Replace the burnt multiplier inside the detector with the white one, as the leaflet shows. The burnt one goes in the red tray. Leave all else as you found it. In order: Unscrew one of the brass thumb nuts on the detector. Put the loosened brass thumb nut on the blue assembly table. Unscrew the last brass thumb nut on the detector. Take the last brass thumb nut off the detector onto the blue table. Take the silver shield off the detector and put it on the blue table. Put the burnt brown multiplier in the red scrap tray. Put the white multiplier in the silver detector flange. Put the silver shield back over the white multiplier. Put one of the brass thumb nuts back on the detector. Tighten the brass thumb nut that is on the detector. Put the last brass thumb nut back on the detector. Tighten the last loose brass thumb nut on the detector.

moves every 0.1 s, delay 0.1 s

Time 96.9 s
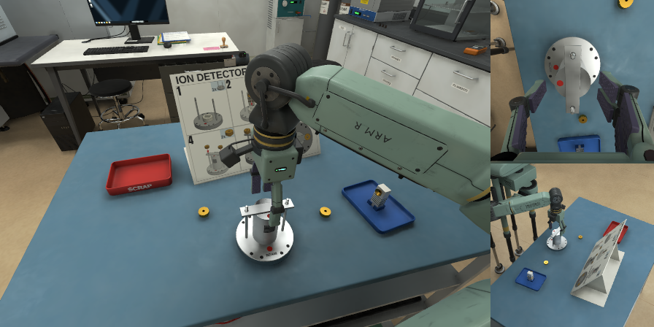C540 R516595325500600500478500598074e585554269 E491540

R500512500
R500507500
hold
hold
hold
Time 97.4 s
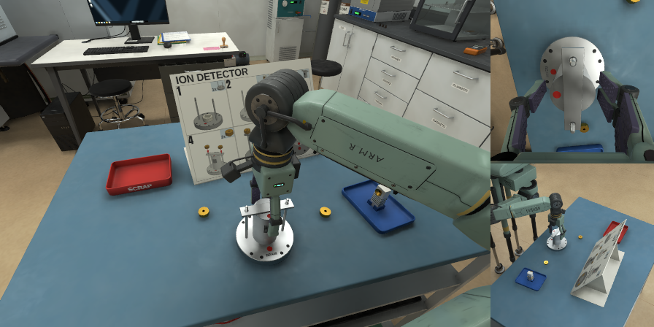C540 R516600325500600500478500598074e585556269 E491540

R500499500500500500470
hold
R500500500
hold
hold
hold
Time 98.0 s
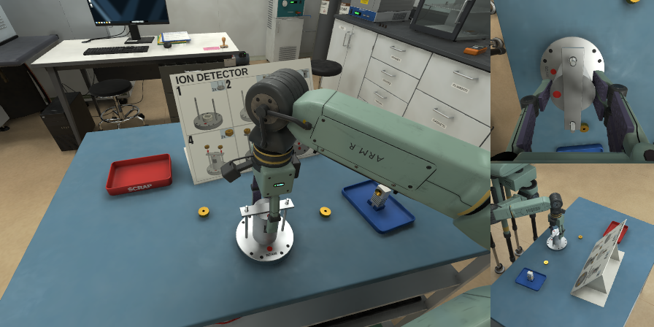C540 R516599325500600500478500598054e585556269 E491540

hold
hold
hold
hold
R500496500
R500491500
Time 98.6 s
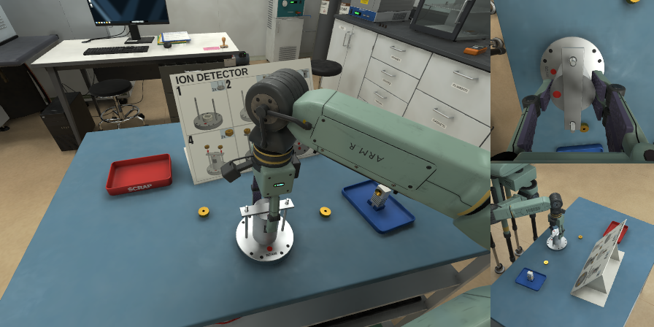C540 R516599325500600500478500598053e585556269 E491540

R500487500
R500485500
R500477500
R500469500
R500462500e491479500
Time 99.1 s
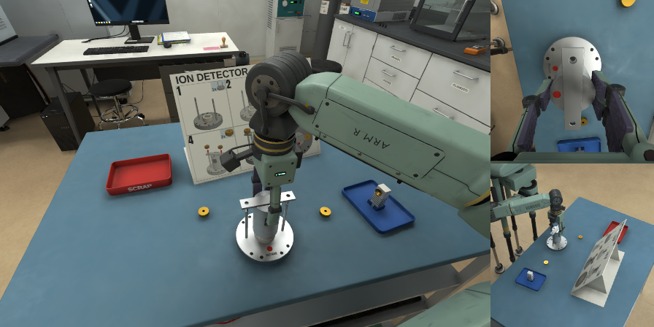C540 R516590325500600500478500598053e584551269 E491540

R500458500
R500461500
R500468500e493491507
R500478500e495496508
R500487500
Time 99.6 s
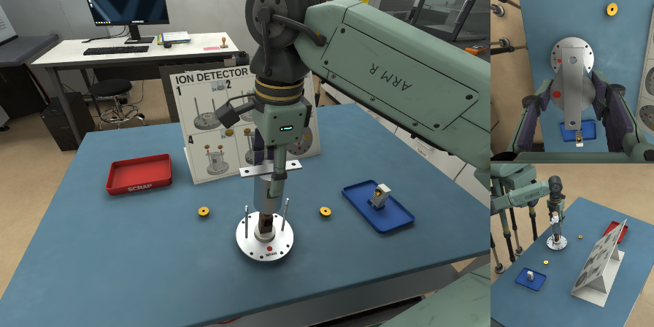C540 R516571325500600500478499598053e580543270 E491540

R500494500
hold
hold
hold
R503500507
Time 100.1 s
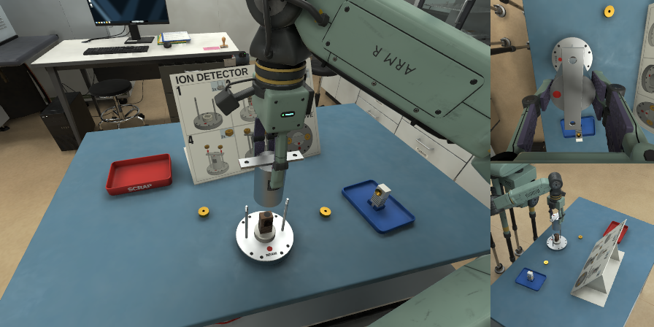C540 R516568325500600500478500598053e579543271 E491540

R507499515
R513499528
R517499538
R520498545
R522499546
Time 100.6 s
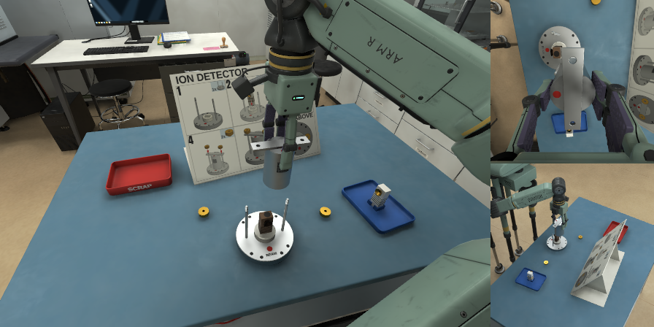C540 R525568343499600499478500598053e577544278 E491540

R522505546
R520514544
R515528535e498512513
R510541523e502506501
R506547511e507508495
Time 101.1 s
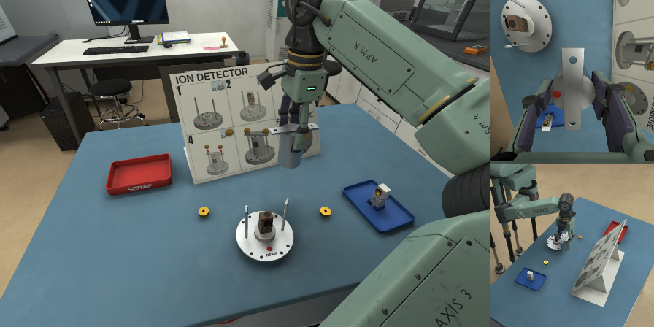C541 R533579360500600499478500598053e574548287 E491540

R503549504
R500545500
R499538500
R500524500500500500500
R501516499
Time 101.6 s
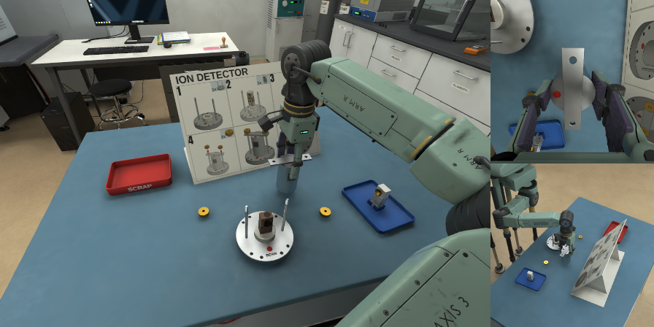C540 R533602362500600500478500598053e579557285 E491540

R500511500
R500508500
R500504500
hold
hold
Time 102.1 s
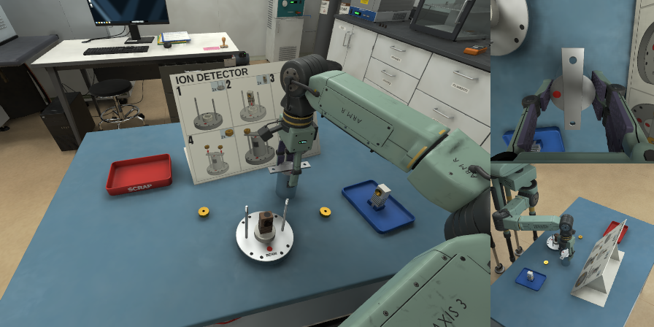C540 R533605362500600500478500598053e579559285 E491540

R500500500500500500515
hold
hold
hold
hold
hold
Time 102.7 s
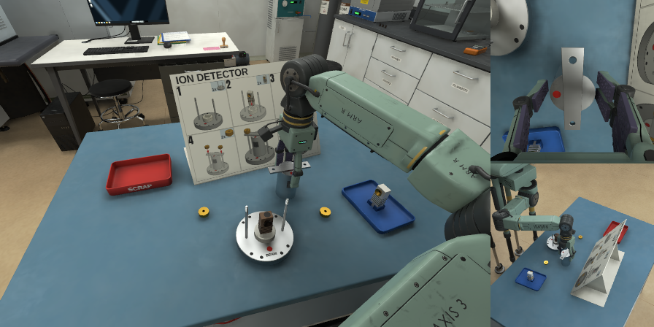C540 R533605362500600500478500598069e579559285 E491540

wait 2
R500492500
R500480499500502500500
R499465498500510500500
R498454496500521500500
R493452485500535500500
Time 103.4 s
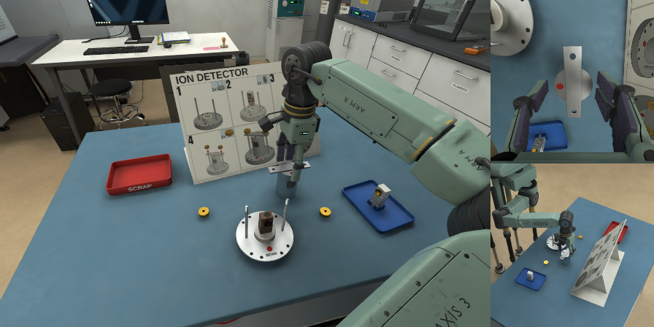C540 R533594361500600500488500599068e577551285 E491540

R487458472500545500500
R482472461499549500500e501482479
R478483454499550500500e507496480
R478492452499549501500e510504482
R478495451499548501500e510504482
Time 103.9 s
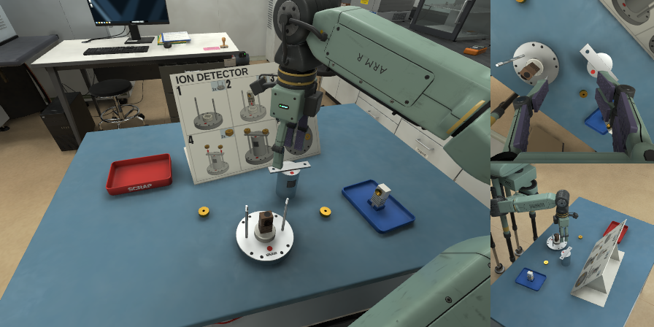C540 R524577343501600501567499575068e578543273 E491540

R480500456499543501500e508504484
R483505465499535500500e505501486
R490509478499522500500e504502491
R496511491e503504497
R499509499
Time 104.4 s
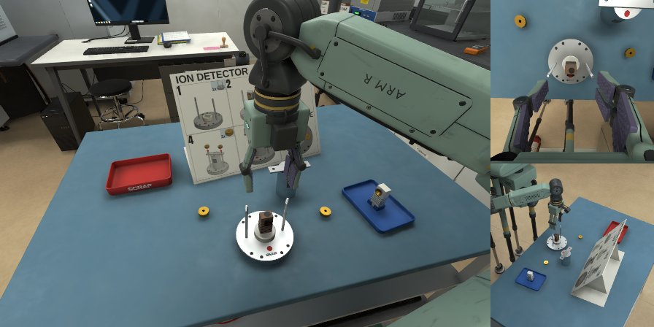C540 R516578325501600501598499522068e581544267 E491540

hold
R500501500
hold
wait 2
R500504500500500500462
R500508500
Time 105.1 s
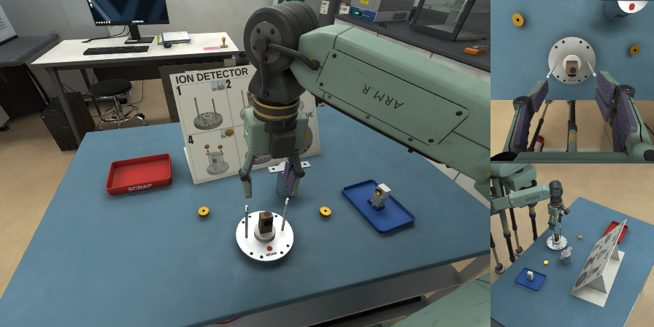C540 R516580325500600500597500522068e581544267 E491540

R500510500
R500510500
R500510500
R500509500
hold
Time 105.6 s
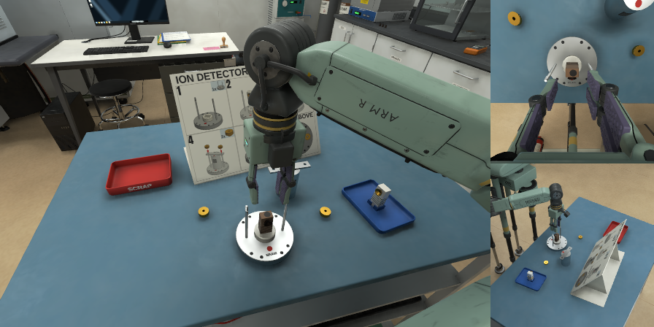C540 R516586325500600500597500522033e582547267 E491540

hold
hold
R500507501
R500514501
R500521500
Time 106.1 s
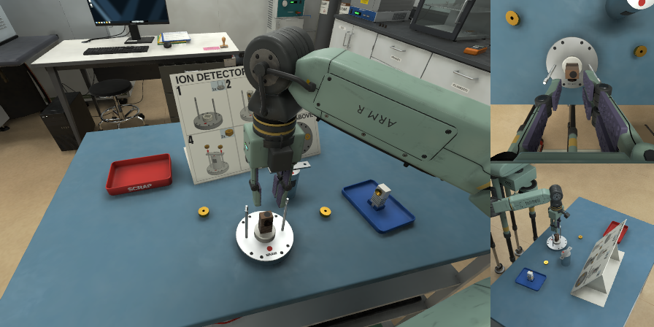C540 R516588325500600500597500522030e583548268 E491540

R500525499
R500523500
R500520500
R500516500
R500511500
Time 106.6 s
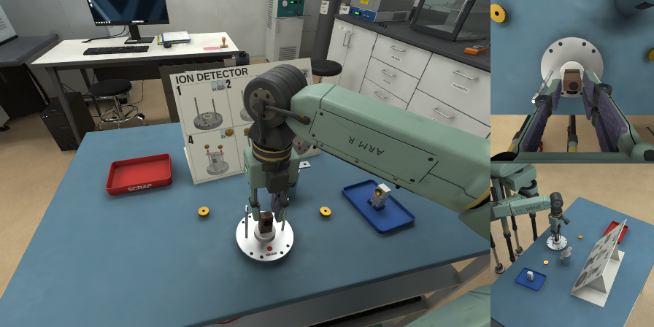C540 R516600325500600500597500522030e585553268 E491540

R500506500
hold
hold
hold
R500500500500500500483
hold
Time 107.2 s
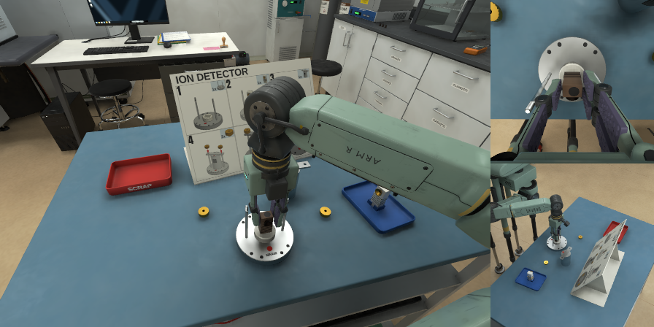C540 R516602325500600500597500522030e585554268 E491540

hold
hold
hold
hold
hold
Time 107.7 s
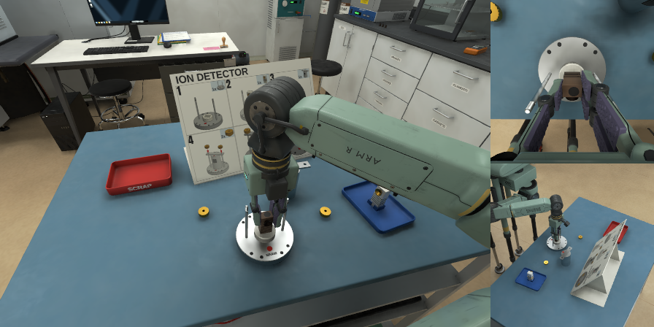C540 R516602325500600500597500522025e585554268 E491540

hold
R500495500
R500489500
R500482500
R500476500
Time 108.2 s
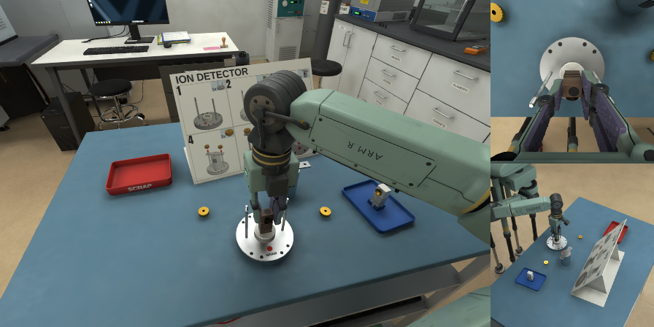C540 R516598325500600500597500522025e584552268 E491540

R500464500
R500455500
R500454500
R500460500e494490506
R500472500e497497507
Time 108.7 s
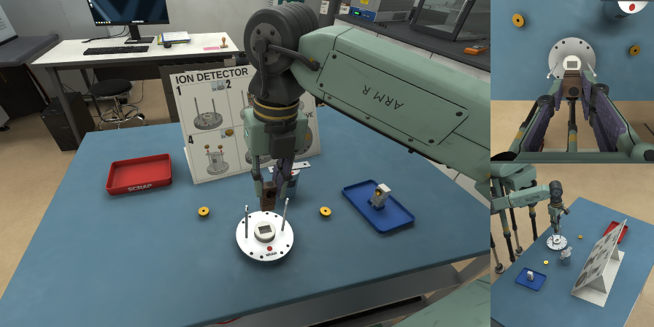C540 R516576325500600500597500522025e581544268 E491540

R500483500
R500493500
R500498500
hold
hold
R493500504e498504511
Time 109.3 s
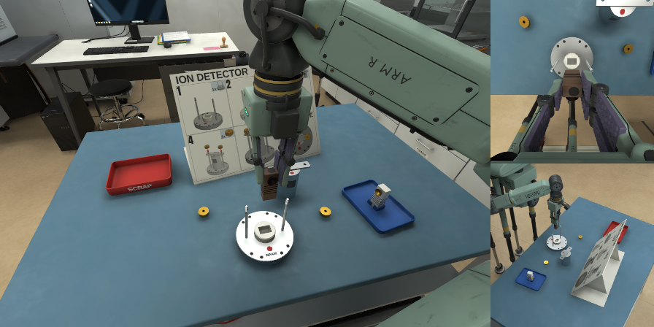C540 R516572325500600500597500522025e580543269 E491540

R485500509e494502519
R473500516500503500500e485493527
R463499522500506500500e478490535
R457499525501509500500e472486537
R454499527501511501500
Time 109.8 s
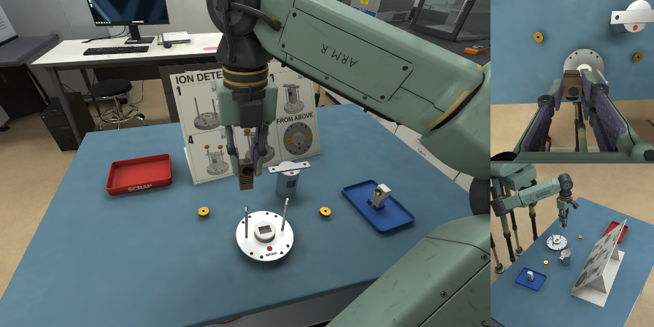C540 R501572334501600499599499514025e570539285 E491540

R453499526501511501500e466490536
R454499526501511501500e465499539
R454500527501512500500e463504541
R454499527501512500500e460505539
R454500526501511500500e459501531
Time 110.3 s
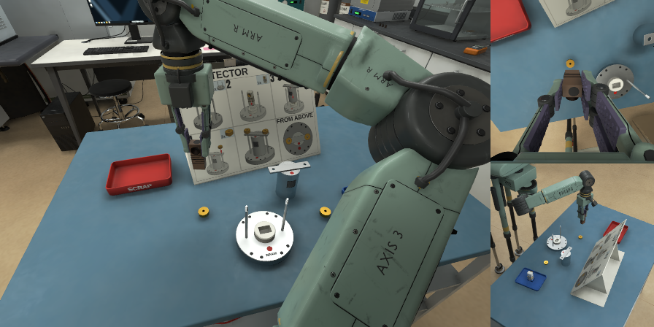C540 R476571348501600499600499493025e550537306 E491540

R454502527501511501500
R455505526501511501500
R455508526501512501500
R456514526501512500500
R457518526501511500500
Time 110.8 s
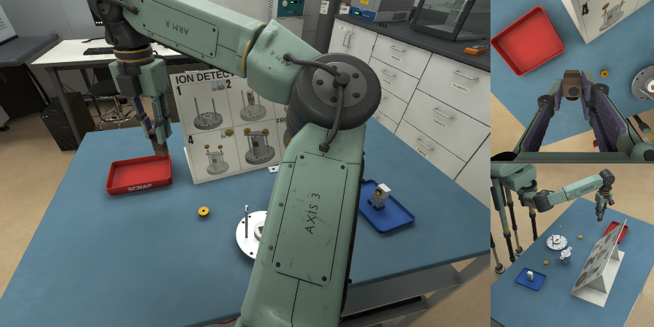C540 R451575362501600499596499472025e526537318 E491540

R459523524501511501500
R461525523501511501500
R466524521501510501500
R473520517501508500500
R481514511501506500500
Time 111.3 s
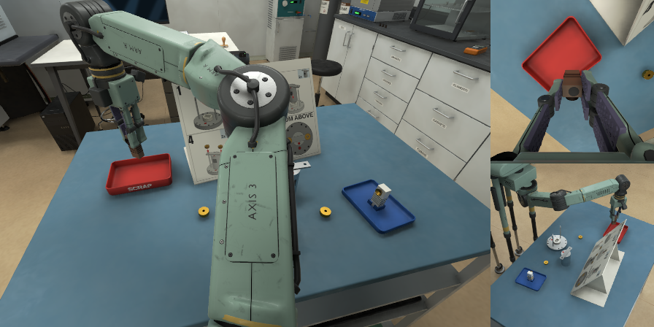C540 R431587374501600499589499454025e505543325 E491540

R488509507501504500500
R495504504
hold
hold
hold
R500507501
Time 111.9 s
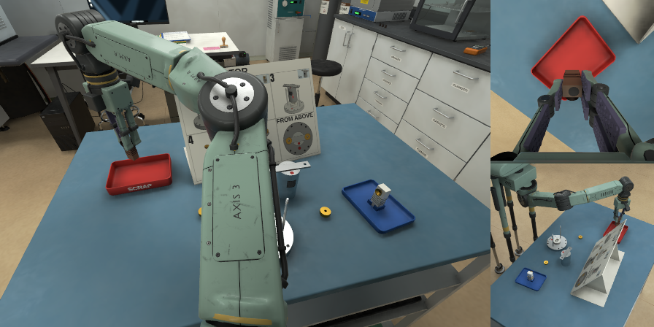C540 R429589375500600500588500452025e502545325 E491540

R500517501
R500529501
R499534502
R499529501
R500521500
